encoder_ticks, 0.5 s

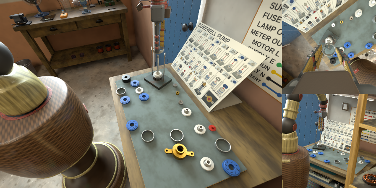R joints 8 18 24 85 0 53 42, 634 -86 236, 0 -1 -100, -77 -64 0, 52. Torso joints 299. Base. Camera 218 -561 555, 36 59 -72, 81 -58 -8
2141,2249,2321,3018,2045,2648,2526,52,299,0,0,2048

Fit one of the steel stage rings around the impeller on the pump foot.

2140,2256,2330,3021,2048,2626,2525,47,299,0,0,2048
